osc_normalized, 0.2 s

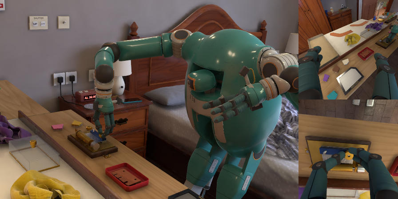R 484 -187 63, 0 1 -100, -13 99 1, 12, tips 0 -16 145, 12 9 144, -12 18 147. L 444 309 307, 76 -50 -41, -60 -78 -17, 126, tips 0 75 145, 12 -74 147, -12 -74 147. Base. Camera 1176 919 630, -61 -73 -31, -78 62 7

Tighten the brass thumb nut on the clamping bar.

[0.000, 0.000, 0.000, 0.000, 0.000, 0.000, 0.80, 0.000, -0.166, 0.078, 0.000, 0.060, 0.022, 0.000, 0.158, 0.062, 0.000, 0.000, 0.000, 0.000, 0.000, 0.000, -1.00, 0.000, 0.000, 0.000, 0.000, 0.000, 0.000, 0.000, 0.000, 0.000, 0.000, 0.000, 0.000]
